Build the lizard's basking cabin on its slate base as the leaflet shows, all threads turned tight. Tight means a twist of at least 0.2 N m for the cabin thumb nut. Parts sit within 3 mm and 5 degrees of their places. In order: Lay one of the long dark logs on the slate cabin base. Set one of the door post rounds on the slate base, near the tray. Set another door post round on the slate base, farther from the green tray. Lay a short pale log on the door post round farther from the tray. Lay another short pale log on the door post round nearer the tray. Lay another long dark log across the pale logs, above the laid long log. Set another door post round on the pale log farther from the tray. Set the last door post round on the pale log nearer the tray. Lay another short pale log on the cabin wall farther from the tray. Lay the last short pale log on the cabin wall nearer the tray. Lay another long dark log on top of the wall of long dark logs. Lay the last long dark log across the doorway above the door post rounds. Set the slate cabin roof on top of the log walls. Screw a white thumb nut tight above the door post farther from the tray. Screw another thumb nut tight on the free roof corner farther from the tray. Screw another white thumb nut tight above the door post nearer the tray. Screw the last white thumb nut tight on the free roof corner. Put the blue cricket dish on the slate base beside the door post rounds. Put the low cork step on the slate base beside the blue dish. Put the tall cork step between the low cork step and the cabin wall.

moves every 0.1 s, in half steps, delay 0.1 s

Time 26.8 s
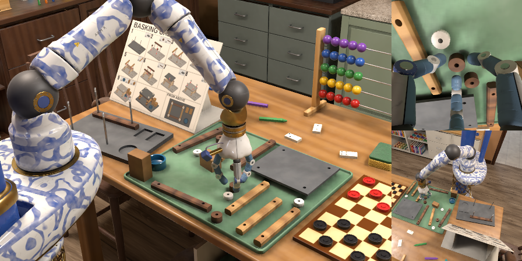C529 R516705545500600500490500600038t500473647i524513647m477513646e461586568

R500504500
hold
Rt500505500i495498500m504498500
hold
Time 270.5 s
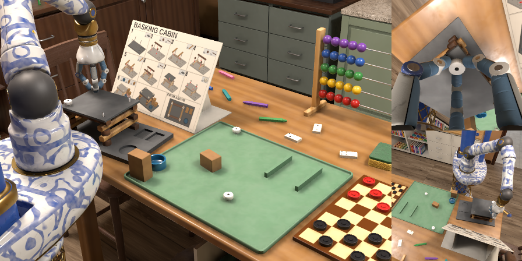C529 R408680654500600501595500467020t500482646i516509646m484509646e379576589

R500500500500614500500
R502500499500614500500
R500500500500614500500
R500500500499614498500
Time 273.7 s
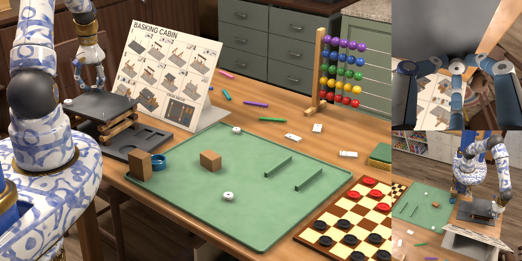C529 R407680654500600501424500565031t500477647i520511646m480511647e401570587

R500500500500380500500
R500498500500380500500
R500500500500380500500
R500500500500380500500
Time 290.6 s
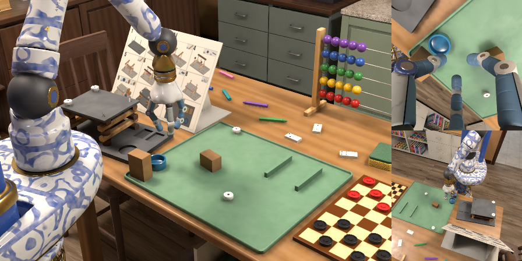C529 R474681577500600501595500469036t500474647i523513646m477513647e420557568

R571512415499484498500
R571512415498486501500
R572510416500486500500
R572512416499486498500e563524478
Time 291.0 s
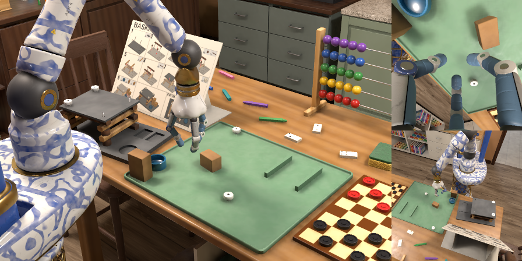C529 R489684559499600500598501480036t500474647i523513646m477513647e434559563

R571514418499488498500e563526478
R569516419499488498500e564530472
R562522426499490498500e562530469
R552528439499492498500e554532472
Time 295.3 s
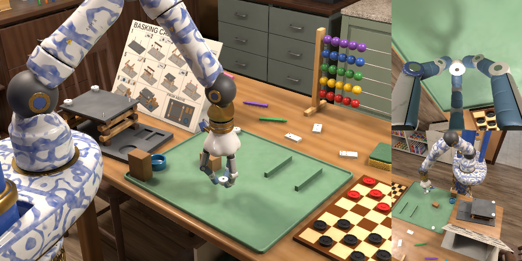C529 R504695540501600501600499509021t500483646i516509646m484510646e453567554

R425474563498440501500
R428480561500438500500
R431482558500438500500
R433482554501438502500
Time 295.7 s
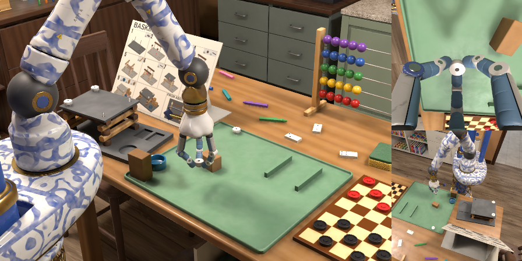C529 R491690551501600500589499546021t500483646i516509646m484510646e444560554

R433482554501438502500
R436482552501438502500m510493495
R438484551500438500500
R438484551500438500500
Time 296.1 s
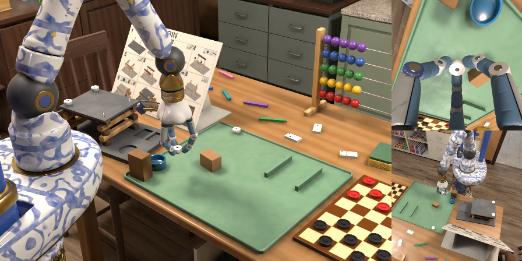C529 R476686563501600501559498581021t500483646i516509646m484510646e434554553

R438484551500438503500
R440484550500440503500
R439484552501438502500
R439482552501438502500
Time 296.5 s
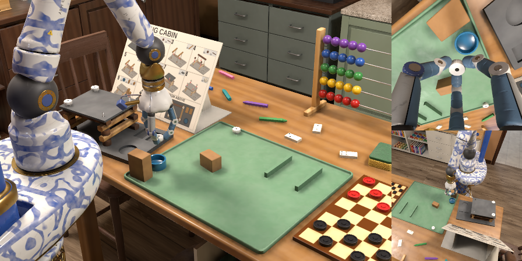C529 R463683573500600501518499598021t500483647i516509646m483509646e426551552

R436484552501438502500
R436484552501440502500
R435482553501438502500
R432480556501438502500
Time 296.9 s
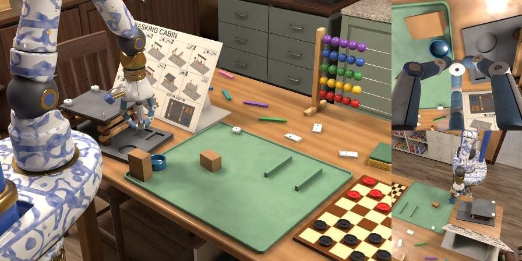C529 R450680584500600502473498596021t500483647i516509646m483509646e419549551

R428482558501438502500
R426482562501440502500
R423480564501440502500e472500513
R427480559501448502500
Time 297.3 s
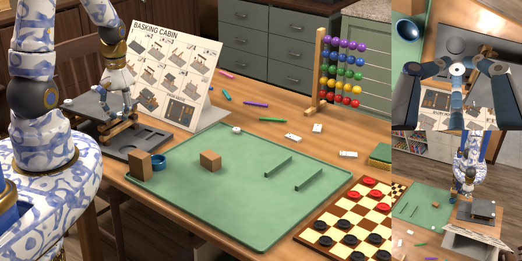C529 R435676597499600501434498575021t500483647i516509646m483509646e414548552

R436484552501458502500
R461500534501476502500
R482516516501488502500
R494516505
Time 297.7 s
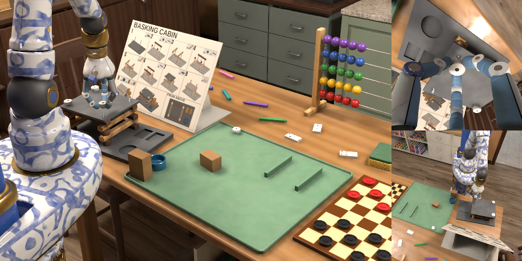C529 R422673607498600501414498551021t500483647i516509646m483509646e410548555

hold
R502500499
hold
hold
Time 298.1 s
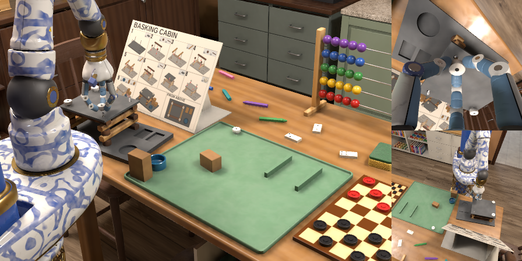C529 R421675607498600501413497549021t500483647i516509646m483509646e411549557

hold
R500504500502500499500
R500508500504500499500
R500510500
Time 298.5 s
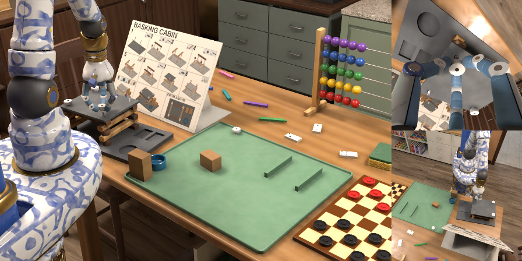C529 R421676608498600502413497549021t500483647i516509646m483509646e411549557

R500508500
R500508500
R500508500
R500508500
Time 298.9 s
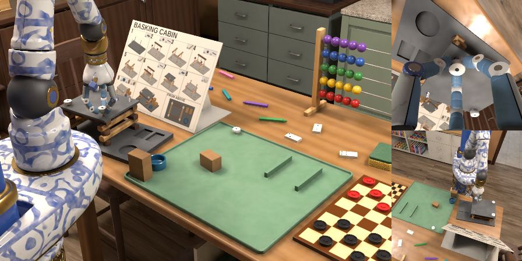C529 R421677608498600503413497549020t500483647i516509646m483509646e411550558

R500510500
R500510500
R500508500
R500504500
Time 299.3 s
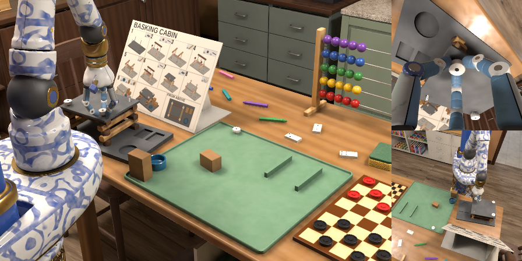C529 R421680608498600503413497549020t500483647i516509646m483509646e412550559

hold
hold
R500502500500524500500t500508496i491494495
R500502500500554500500
R499502498500584500500
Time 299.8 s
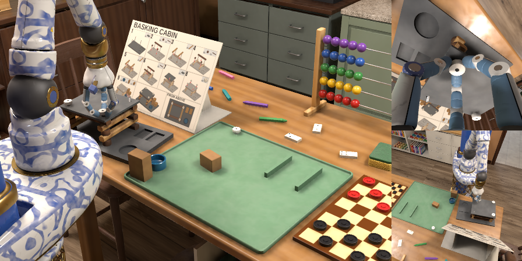C529 R421680608498600504419497559020t500483646i516509646m484510646e411550560

R499502498500604500500
R497502500500616500500m509491495
R498502501500618500500
R498502501500618500500
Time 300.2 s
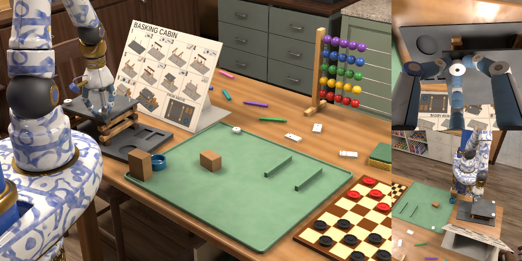C529 R421680607501600504470496595020t500483646i516509646m484510646e407550560

R498502501500618500500
R498500501500620500500
R498500501500618500500
R498502501500618500500i490496496e461510514
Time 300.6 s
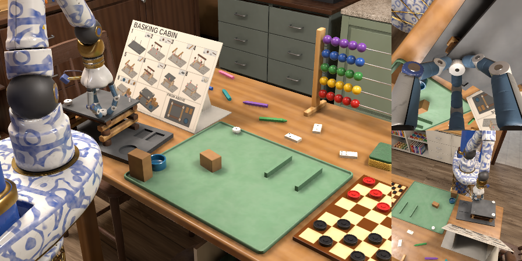C529 R421680608503600502552497585020t500483646i516508646m484509646e400551562

R500502500500618500500
R500500500500618500500
R501502502500616500500
R501502502500616500500
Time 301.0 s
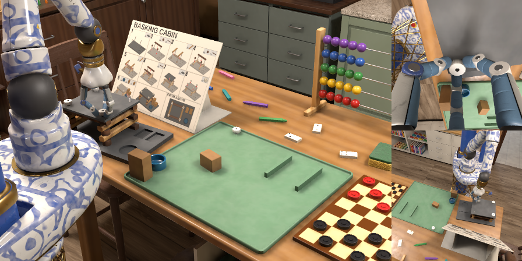C529 R421680608503600499599497517020t500483646i516509646m484509646e393553565

R501502502499616498500
R500502500499616498500
R500500500502618499500
R502500499502616499500
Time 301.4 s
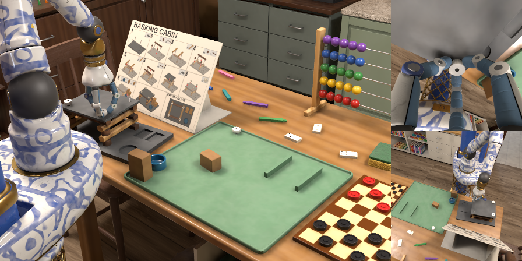C529 R421680608502600497578496437020t500483646i516509646m484509646e386556568

R502502499500618500500e460522520
R503502500498616501500
R502502499500616500500
R502500499500616500500
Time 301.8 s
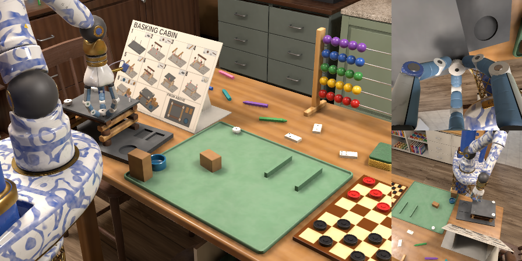C529 R421680608499600497504497400020t500482646i516509646m484509646e379560572

R500500500500612500500t500506498i493497497m508494496
R500502500500596500500t500502499i498499499m503498499
R502500499499574498500t500499500i501500500m499500500
R499500498500538497500t500499500i501501500m498500500e470518503
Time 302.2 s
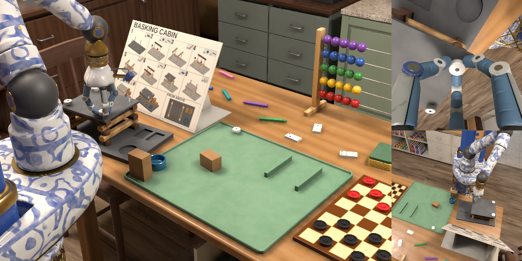C529 R422680608497600499432497427021t500482646i517509646m484509647e372564574

R499498498501504494500t500498500i501501500m498500500e469516498
R497498500501470494500t500498500i502502500m498501500e481506494
R500500500500442497500t500498500m498501500
R500500500500414500500i501501500
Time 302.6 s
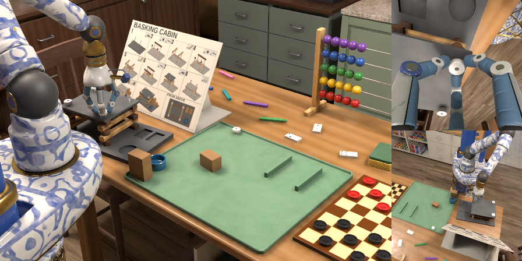C529 R421680608500600500426500432026t500480646i518510646m481510647e367567574

R502498499500394500500
R500498500500386500500t500499500
R500500500500384500500i501500500m500501500
R500500500500384500500t500499500
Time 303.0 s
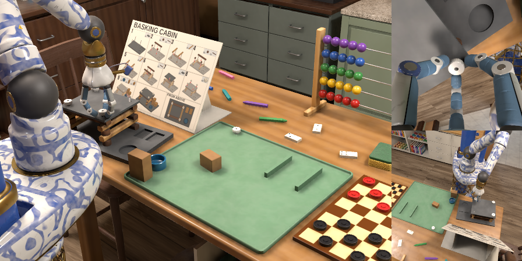C529 R421680607500600500488500401029t500478646i519511646m480511647e375561571

R500498500500384500500t500499500i501501500
R500498500501384502500
R500500500501384502500
R500500500500384500500
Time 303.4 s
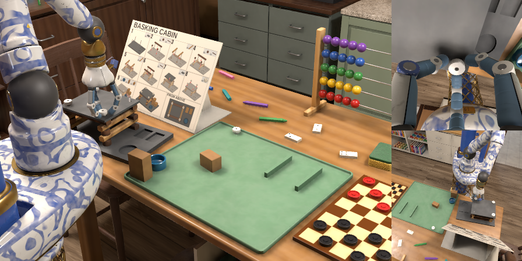C529 R421680608500600500567500425030t500477647i520512646m480512647e384556568

R500498500500384500500
R500498500500384500500
R500500500500384500500
R500500500500386500500
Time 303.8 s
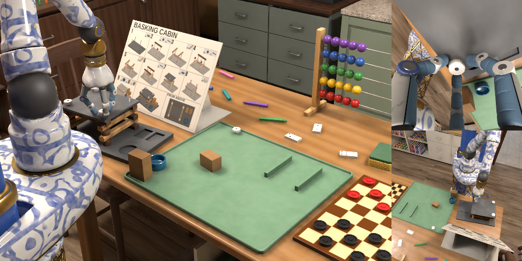C529 R421680608500600500600500501031t500477647i520512646m480512647e392553565

R500500500498384501500
R500500500498384501500
R500500500500384500500
R500498500500386500500
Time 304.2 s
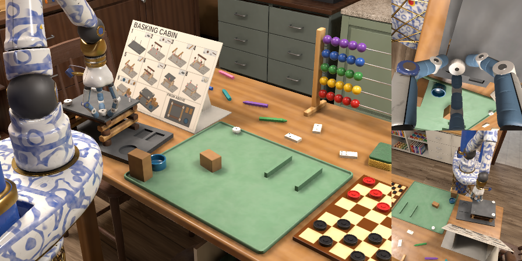C529 R421680608500600500565500576031t500477647i520512646m480512647e399552564

R502498499500384500500
R500500500500384500500
R500500500498386501500
R500500500498384501500e518498497
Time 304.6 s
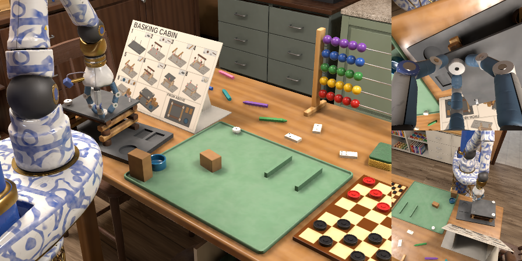C529 R421680608501600500487500599031t500477647i520512646m480512647e404551562

R500500500500384500500
R500500500500382500500
R500498500500384500500
R500498500500384500500
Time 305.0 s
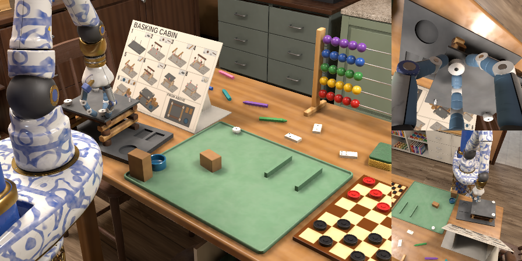C529 R421680608500600500417500556031t500477647i520512646m480512647e409551561

R500500500500384500500
R500500500500386500500
R500500500500384500500
R500500500500384500500
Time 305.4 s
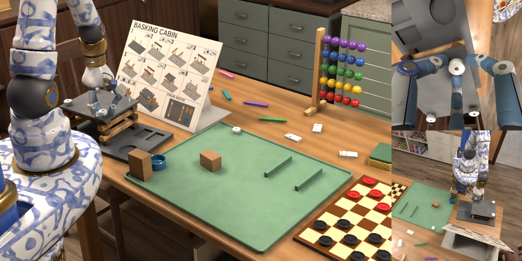C529 R421680608500600500403500476031t500477647i520512646m480512647e414551560

R500500500500388500500
R500500500500404500500
R500500497500424500500t500503500i498499500m503498500
R500500497500454500500t500505500i496498500m505497500e506500498
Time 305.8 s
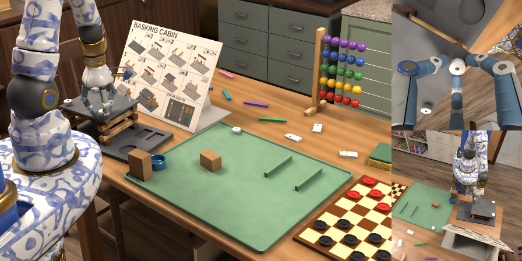C529 R421680608500600500449501414031t500477647i520512646m480512647e418552559

R500500500500478500500t500505500
Rt500505500i496497500m505497500
Rt500499500i496497500m500500499
Rt500502499i498499499m504498498
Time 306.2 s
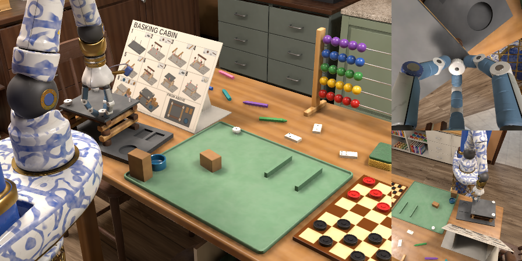C529 R421680608501600500470501405023t500481647i517510647m483510648e419552559

Rt500506497i495497497m508495496
Rt500508497i493496496m510494496
hold
R500498500500514500500
R500498500500538500500
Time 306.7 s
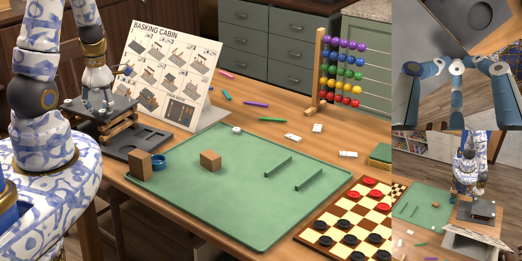C529 R421680608500600500469501405021t500482647i516510646m484509647e419552559

R500500500500566500500
R502500499500594500500
R502498499500612500500t500507497i491496496m508493495
R500498500500618500500t500508496i490496495m510492494
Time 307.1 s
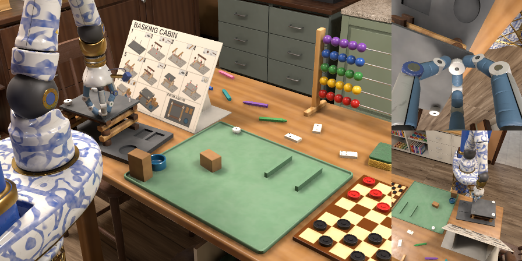C529 R421680608500600500424500435021t500482647i517509646m485510647e417551559

R500500500500620500500t500509496i489495495m511491494
R500500500500618500500
R500498500500618500500i489496495e472500506
R500498500500618500500
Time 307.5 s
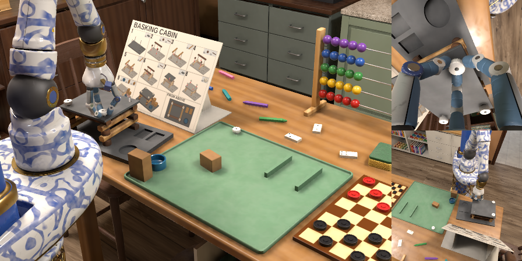C529 R421680608500600500401500515020t500482646i516509646m485509647e412551561

R500498500500618500500
R500500500500618500500
R500500500500616500500
R500498500500618500500
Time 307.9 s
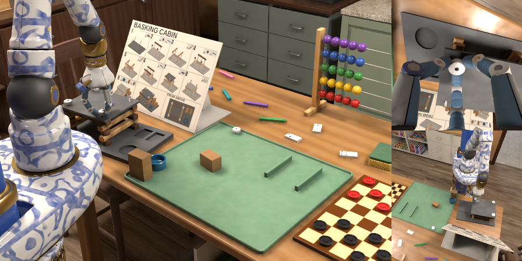C529 R421680608500600500447500585020t500482646i516509646m485509647e407551562

R500498500500618500500
R500500500500618500500e469502508
R500500500500618500500
R500498500500618500500
